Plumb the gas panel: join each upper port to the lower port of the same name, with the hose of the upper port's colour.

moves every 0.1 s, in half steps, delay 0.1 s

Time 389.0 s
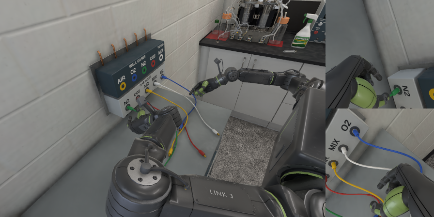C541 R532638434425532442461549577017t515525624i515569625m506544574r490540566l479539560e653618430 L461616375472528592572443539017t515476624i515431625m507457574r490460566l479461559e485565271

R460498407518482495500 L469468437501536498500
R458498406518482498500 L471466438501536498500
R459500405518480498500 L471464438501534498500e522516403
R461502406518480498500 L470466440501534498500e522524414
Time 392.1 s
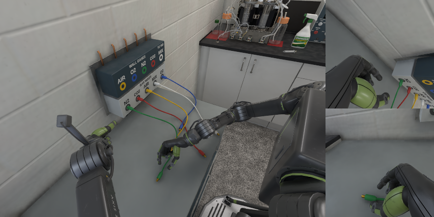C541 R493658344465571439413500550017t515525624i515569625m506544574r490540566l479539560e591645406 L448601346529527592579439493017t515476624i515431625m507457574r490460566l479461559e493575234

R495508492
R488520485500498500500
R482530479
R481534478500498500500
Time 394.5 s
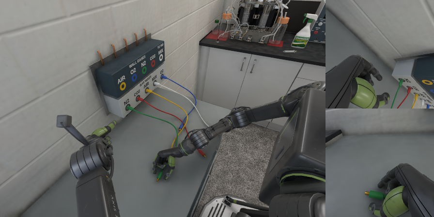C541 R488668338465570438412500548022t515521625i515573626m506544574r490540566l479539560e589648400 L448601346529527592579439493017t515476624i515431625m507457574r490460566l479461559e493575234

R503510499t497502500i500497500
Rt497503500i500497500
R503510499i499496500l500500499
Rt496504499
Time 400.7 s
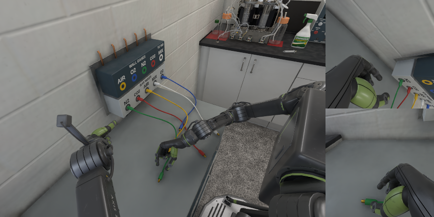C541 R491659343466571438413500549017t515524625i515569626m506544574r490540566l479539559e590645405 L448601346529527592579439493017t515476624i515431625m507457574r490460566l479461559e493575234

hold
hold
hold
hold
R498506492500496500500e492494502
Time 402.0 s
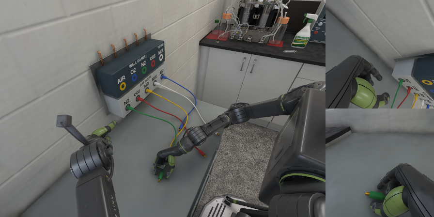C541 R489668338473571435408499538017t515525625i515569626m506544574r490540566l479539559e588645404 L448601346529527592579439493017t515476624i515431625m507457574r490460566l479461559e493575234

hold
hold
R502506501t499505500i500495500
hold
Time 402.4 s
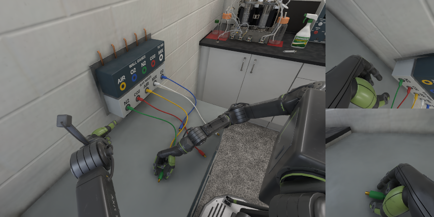C541 R489669338473571435408499538016t516525625i515569626m506544574r490540566l479539559e588645403 L448601346529527592579439493017t515476624i515431625m507457574r490460566l479461559e493575234

R503508502t498506500i500494500
R504510500t498505500i500493500
Rt498505500i500493500
Rt498506499i500492499
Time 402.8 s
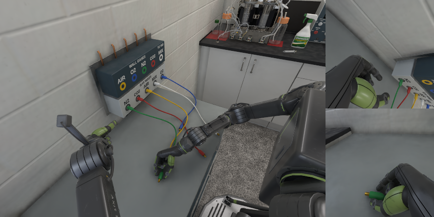C541 R489669338472570435408498538008t517530625i516564626m506544574r490540566l479539559e588645403 L448601346529527592579439493017t515476624i515431625m507457574r490460566l479461559e493575234

Rt498506499i501491499
Rt498502499i500494499
Rt499510497i502488496m500500499r500500499l500500499
Rt500520493i503480492m500500497r500500497l500500497
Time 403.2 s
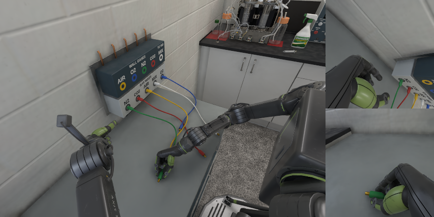C541 R489669338472570435408498538005t517532625i516560627m506544574r490540566l479539559e588645403 L448601346529527592579439493017t515476624i515431625m507457574r490460566l479461559e493575234

R504510500499500497500t501526491i505475489l501500497
R504508500i504475489m500500497r500500497
R504504500m500500497r500500497l501501498
R504500500t501525490m500500497l501500498
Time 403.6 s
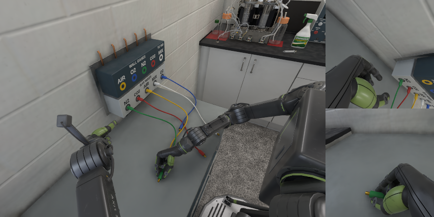C541 R489669338472570434408499538002t517534625i516558626m506544570r490540562l479539556e588645403 L448601346529527592579439493017t515476624i515431625m507457574r490460566l479461559e493575234

R504494500m500500497r500500497l500500498
R504492500m500500497l500500498
Rt500518494i502481493m500500497r500501497l500500498
Rt499512496i500487495m500500497l500501498
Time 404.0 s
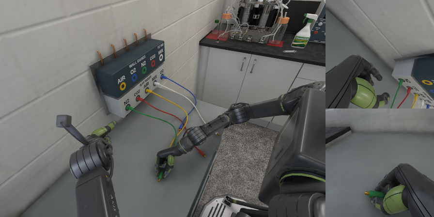C541 R489668338473571435408500538002t517534625i517559626m506544566r490540559l479540553e588645403 L448601346529527592579439493017t515476624i515431625m507457574r490460566l479461559e493575234

Rm500500497r500501498l500501498
Rm500501498
Ri502487496m500501498r499501499l500501499
R503496499t501515495i503485495m500501499
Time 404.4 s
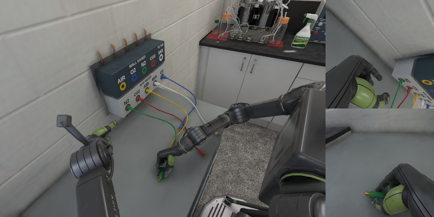C541 R489668338473571435408500538004t516533625i516558626m507545563r490541557l479541552e588645403 L448601346529527592579439493017t515476624i515431625m507457574r490460566l479461559e493575234

R503490499t501517495i503483494r500501499
R503482499r500501499
R502472501
R503466499r500501499
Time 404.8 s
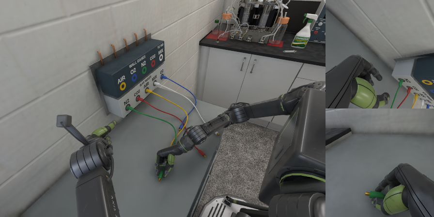C541 R489665338473571435408500538004t516533625i516558626m507545563r490542556l478541551e587644404 L448601346529527592579439493017t515476624i515431625m507457574r490460566l479461559e493575234

R503470499e490484508
R504480500
R503490502
hold
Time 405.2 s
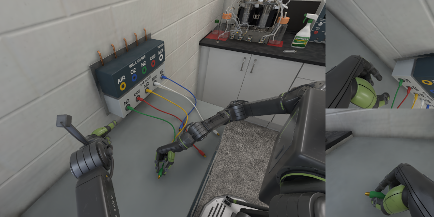C541 R489661338473571435408500538004t516533625i516558626m507545563r490543556l478541551e586642405 L448601346529527592579439493017t515476624i515431625m507457574r490460566l479461559e493575234

R503496499
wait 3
R502488501
R503476502500502500500
R503462509499506497500
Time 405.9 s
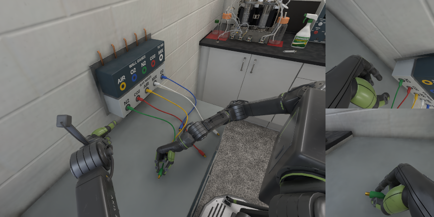C541 R489659338473571435408500538004t516533625i516558626m507545563r490543556l478541551e585641405 L448601346529527592579439493017t515476624i515431625m507457574r490460566l479461559e493575234

R504454519499510494500
R503450533495516492500
R502452544495522490500
R504458553493528486500
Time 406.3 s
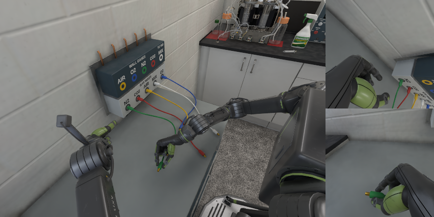C541 R489650343470571436412505547004t516533625i516558626m507545563r490543556l478541551e584638407 L448601346529527592579439493017t515476624i515431625m507457574r490460566l479461559e493575234

R504462560491532485500e493480515
R505466563491532485500e492478516
R505464563491532485500e491480513
R504466560490532486500e493482510
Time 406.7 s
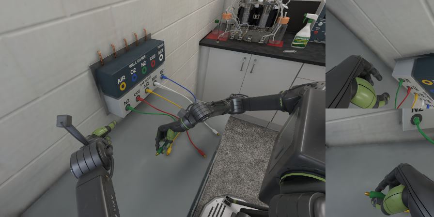C541 R489643354464570439424516563004t516533625i516558626m507545563r490543556l478541551e583635410 L448601346529527592579439493017t515476624i515431625m507457574r490460566l479461559e493575234

R504466560487532487500t501519494i503481493
R503466562487532487500t501517495i503483494
R503466562487532487500
R504466560488532490500
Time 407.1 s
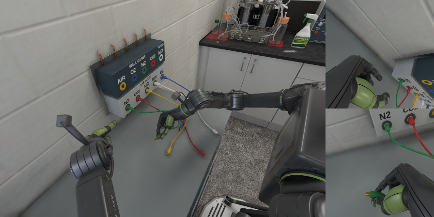C541 R489635369456569443446531579004t515533625i516558626m507545563r490543556l478541551e581630413 L448601346529527592579439493017t515476624i515431625m507457574r490460566l479461559e493575233

R504466560485534490500
R506466561484534492500
R506466561484532495500
R506468561482532498500
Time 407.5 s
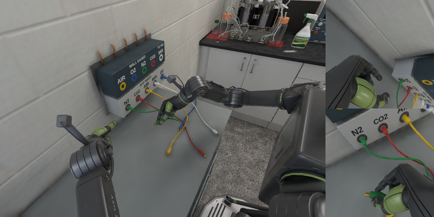C541 R489629381448566447467542585004t515533625i517559626m507545563r490543556l478541551e580628414 L448601346529527592579439493017t515476624i515431625m507457574r490460566l479461559e493575233

R504468560483532501500e504486512
R504468560482532505500
R506466561481532507500
R507468559480530509500t503517494
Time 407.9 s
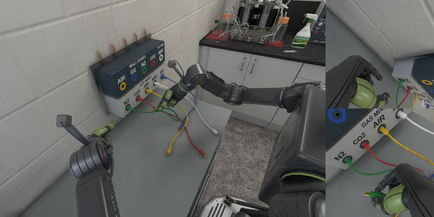C541 R489621396433558453489554583004t515533625i517559626m507545563r490543556l478541551e582625417 L448601346529527592579439493017t515476624i515431625m507457574r490460566l479461559e493575233

R507468559484530511500
R505470558484530511500
R507468559484532511500
R505466558483532508500
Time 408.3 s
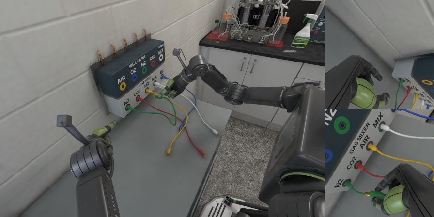C541 R489614409420547463503565576003t515534625i517559626m507545563r490543556l478541551e583625418 L448601346529527592579439493017t515476624i515431625m507457574r490460566l479461559e493575233

R505466558482530502500
R503468554479528499500
R504470553480528494500
R501468550479528491500e477454506
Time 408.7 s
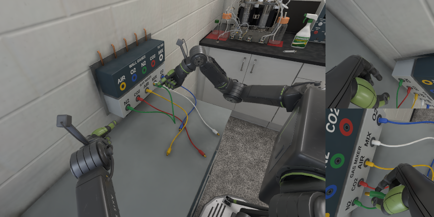C541 R489607422412542476518575564003t515534625i517559626m507545563r490543556l478541551e580620418 L448601346529527592579439493017t515476624i515431625m507457574r490460566l479461559e493575233

R496470550480526490500
R490476546483520489500
R480482542487514491500t503516495
R472490532492508495500
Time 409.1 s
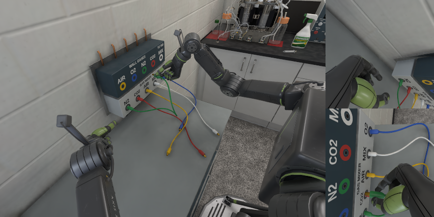C541 R488603432412545484533580550003t515534625i517559626m507545563r490543556l478541551e576612419 L448601346529527592579439493017t515476624i515431625m507457574r490460566l479461559e493575233

R472494525497504498500e487462499
R479496518500502500500e492466505
R490496512t503519493i503479492e498480503
Rt503518494i502481493
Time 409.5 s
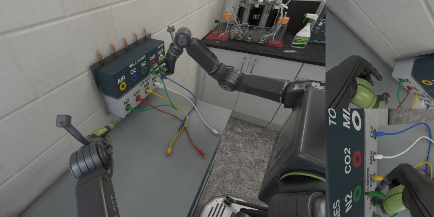C541 R481602438413547486537581545003t516534625i517559626m507545563r490543556l478541551e572603419 L448601346529527592579439493017t515476624i515431625m507457574r490460566l479461559e493575233

Rt503516495i501482493
hold
hold
hold
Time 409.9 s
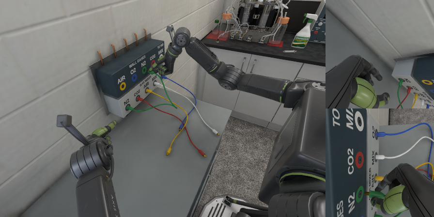C541 R481601438413547486537581545004t517533625i517558626m507545563r490543556l478541551e572603419 L448601346529527592579439493017t515476624i515431625m507457574r490460566l479461559e493575233

hold
hold
hold
hold
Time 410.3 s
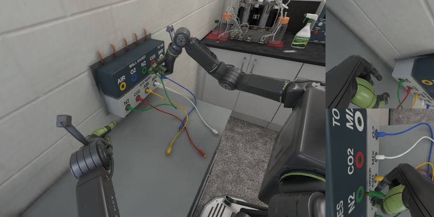C541 R481602438413547486537581545004t517533625i518558626m507545563r490543556l478541551e572603419 L448601346529527592579439493017t515476624i515431625m507457574r490460566l479461559e493575233

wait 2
R504498500
hold
R502498501498498499500
R499496502496496495500t502516495i501483494
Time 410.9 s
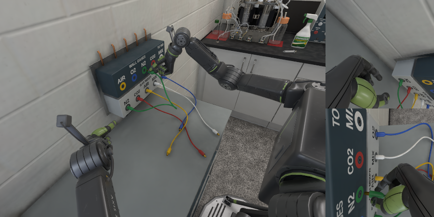C541 R481602438413547486537581545004t517533625i518558626m507545563r490543556l478541551e572603419 L448601346529527592579439493017t515476624i515431625m507457574r490460566l479461559e493575233

R493494503495494492500
R491494503495492490500t502515495i501484494
R490494505495494492500
R491496506
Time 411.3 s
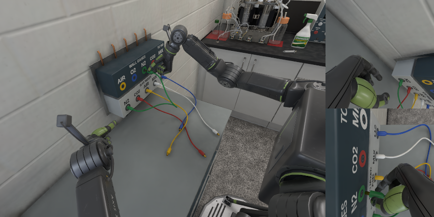C541 R479601439417552480540581544004t517533625i516559626m507545563r490543556l478541551e569596416 L448601346529527592579439493017t515476624i515431625m507457574r490460566l479461559e493575233

R493496507
R494496506
R491496506t503516495i503483494
R490498505t503518494i504480492
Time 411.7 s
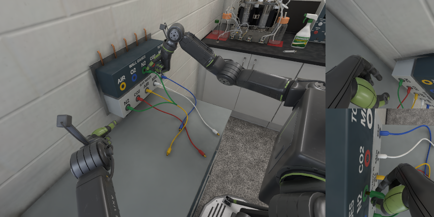C541 R477601440417552480540581544003t516534625i516559626m507545563r490543556l478541551e568594416 L449601346529527592579439493017t515476624i515431625m507457574r490460566l479461559e493575233

Rt504521493i504477491
R496500502500500500500t504523492i504475489
Rt504525490i503472487
Rt505527489i504469485
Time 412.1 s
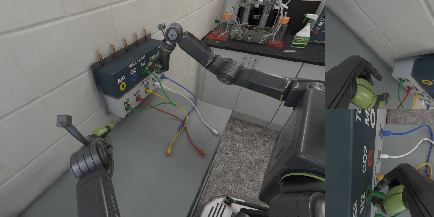C541 R476601440417552480540580544003t515534625i516559626m507545563r490543556l478541551e567592415 L448601346529527592579439493017t515476624i515431625m507457574r490460566l479461559e493575233

Ri506470486
Ri506471486
hold
hold
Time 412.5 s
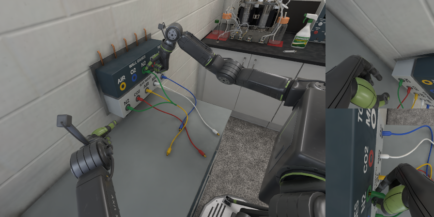C541 R475601440417552480540580544003t515534625i516559626m507545562r490543556l478541551e567592415 L448601346529527592579439493017t515476624i515431625m507457574r490460566l479461559e493575233

hold
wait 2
Rt505526489i505472487
R503500499t502513496i502486495
R506500499t500499500i499500500
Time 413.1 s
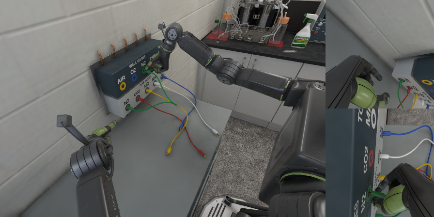C541 R475601440417552480540580544002t515535625i516559626m507545563r490543556l478541551e567592415 L448601346529527592579439493017t515476624i515431625m507457574r490460566l479461559e493575233

Rt500497500i499502500
Rt500496500i500504500
Rt500493500i499508499m500499503r500498502l500499501
Rm500499504r500499504l500499503
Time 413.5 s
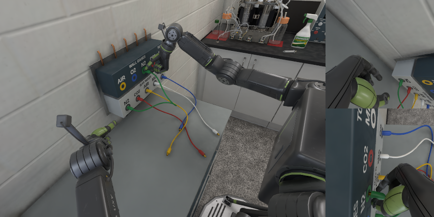C541 R475601440417552479540581544010t515529625i515564626m507545563r490542556l478541551e567593415 L448601346529527592579439493017t515476624i515431625m507457574r490460566l479461559e493575233

R507498500501502503500t500498500i500503499m500499508r500497505l501497504
R507500500505504508500m500500505r500499506l501499505
R508502498509506515500m500500504
R510504495510506521500i500499500m500500502r500501503l500500502
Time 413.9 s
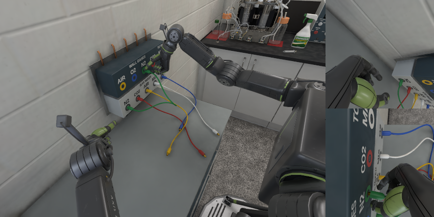C541 R476601440414548483537581546013t515527625i515567625m507544570r490540563l479539557e569598417 L448601346529527592579439493017t515476624i515431625m507457574r490460566l479461559e493575233

R513504494513508525500m500500502r500500502l500500502
R513506491514510526500m500500502r500500502
R512506493515510529500m499500502l500500502
R512506493515508529500r500500501e535556508
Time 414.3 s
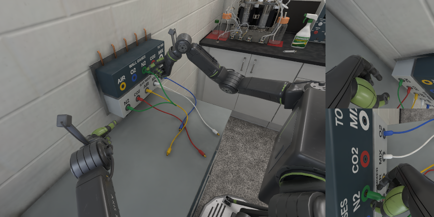C541 R478602439405532494524582552013t515527625i515566625m506544573r490540565l478539559e576612419 L448601346529527592579439493017t515476624i515431625m507457574r490460566l479461559e493575233

R512504493514508526500m500500502
R510504495511508524500
R508504495508506517500m500500501
R507502497507504512500e507526490
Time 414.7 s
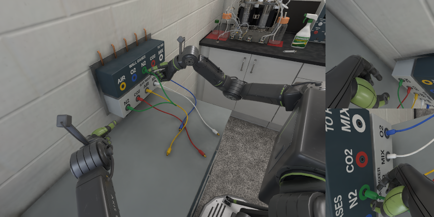C541 R479603438401516501514580558013t515527625i515566625m506544574r490540566l478539560e582621419 L448601346529527592579439493017t515476624i515431625m507457574r490460566l479461559e493575233

hold
hold
hold
hold
R501498503t500506500i500495500
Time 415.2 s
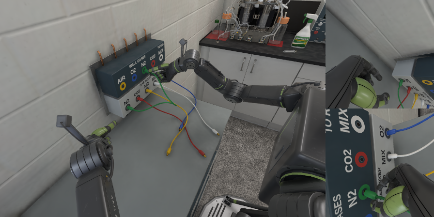C541 R479603438401514502512579560013t515527625i515566625m506543574r490540566l478539560e582623418 L448601346529527592579439493017t515476624i515431625m507457574r490460566l479461559e493575233

R498500503
Rt500506500i500495500
Rt500500499i500495500
Ri500495500
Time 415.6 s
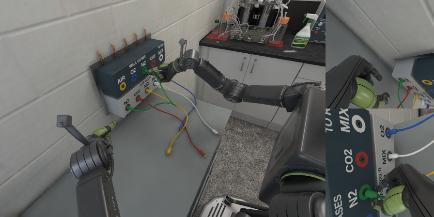C541 R479603438401514502512579560006t515531625i515561626m506543574r490540566l478539560e582623418 L449601346529527592579439493017t515476624i515431625m507457574r490460566l479461559e493575233

Ri501494500
R502498501i501494500
Rt500502500i500498499
Rt502517495i503485493m500500498r500500499l501500499
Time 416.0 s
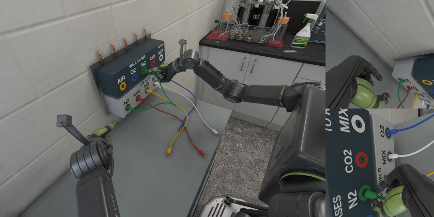C541 R478603438401514502512579560006t515529624i516556626m506544574r490540566l478539560e582623418 L448601346529527592579439493017t515476624i515431625m507457574r490460566l479461559e493575233

Rt504532487i506472484m500500497r500500497l501500497
Rt505541480i508463477m500500497
Rt505539480m500500497r500500497l501500497
Ri508463477m500500497r500500497l501500497
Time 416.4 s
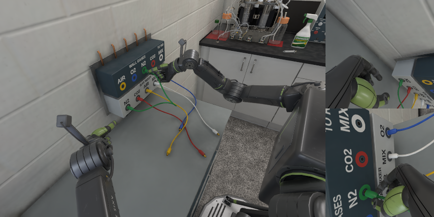C541 R478603438401514502512579560002t515532624i516555625m506544571r490540563l479539557e582623418 L448601346529527592579439493017t515476624i515431625m507457574r490460566l479461559e493575233

Rt505539480m500500497
Ri509461476m500500497r500500497l500500498
hold
Rt506539480m500500497r499501497l500501498
hold
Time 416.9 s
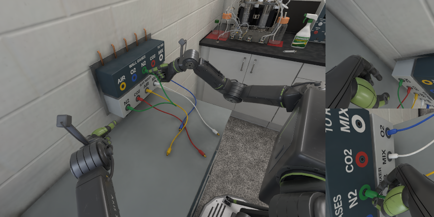C541 R478603438401514502512579560001t514534623i516556626m506544567r491540559l479539553e582623418 L448601346529527592579439493017t515476624i515431625m507457574r490460566l479461559e493575233

R501496503i509459475m500500497
R498494506m500500497r500501499l500501499
R495492508
R488492511
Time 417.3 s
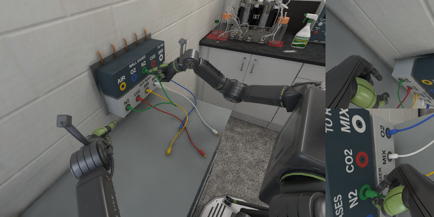C541 R479603438401514502512579559001t514535623i516557626m506544564r490541557l479541552e581622418 L449601346529527592579439493017t515476624i515431625m507457574r490460566l479461559e493575233

R485492512t507538480m500501499r500501499l500501499
R481492511
R477492514
R477492514
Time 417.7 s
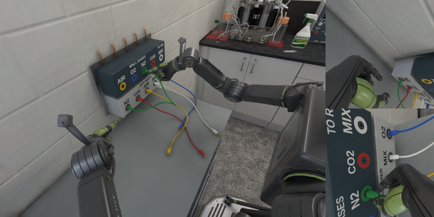C541 R478602439401515502513580559001t511535623i516558626m506545562r490542556l478542551e580621418 L449601346529527592579439493017t515476624i515431625m507457574r490460566l479461559e493575234

R477492514
hold
R481494507
hold
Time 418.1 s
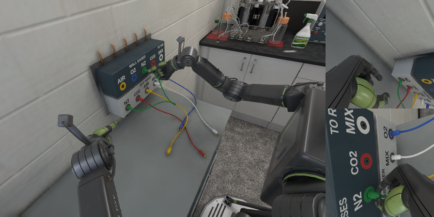C541 R477602440401515502513580559001t508536622i516558626m506545562r490542556l478542551e580620418 L449601346529527592579439493017t515476624i515431625m507457574r490460566l479461559e493575234

hold
R487496506
R490496505
R496496502
R504498500
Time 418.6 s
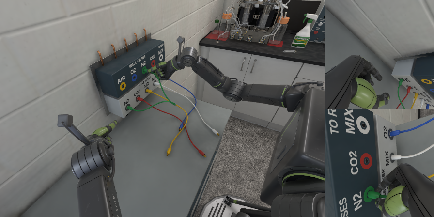C541 R477602440401515502513580559001t508536622i516558626m506545562r490542556l478542551e580620418 L449601346529527592579439493017t515476624i515431625m507457574r490460566l479461559e493575234

R508498498
R508496498501500503500
R508496498
hold
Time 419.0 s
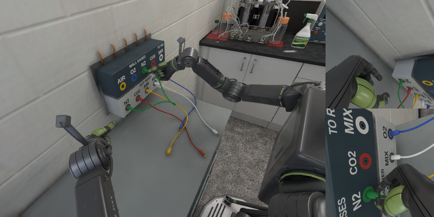C541 R477602440401514502513579559001t510535623i516557626m506545562r490542556l478542551e581622418 L448601346529527592579439493017t515476624i515431625m507457574r490460566l479461559e493575233

hold
hold
R504496500500500500500
hold
hold
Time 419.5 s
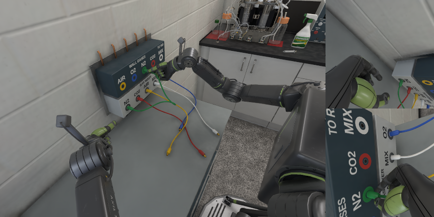C541 R477602440401514503513579559001t510535623i516557626m506545562r490542556l478542551e581622418 L448601346529527592579439493017t515476624i515431625m507457574r490460566l479461559e493575233

hold
Ri509457474r499501500
Rt509531486i507465481m500500502r500500501l500500501
Rt506512496i502487494m500497504r500499502l501498503
Rt505494501i499508499m500499509r500498505l501498507
R506496499t506491501i499513499m500499506r500498508l500499504
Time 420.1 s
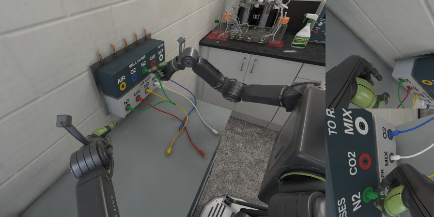C541 R478602440401514503513579559002t510533623i516557626m506543566r490542558l478540553e581621418 L448601346529527592579439493017t515476624i515431625m507457574r490460566l479461559e493575233

Rt506490501i499514500r500499507l500499502
Ri499508500m500500502l500500502
Rt500498500i500501500m500500502
Rm500500502
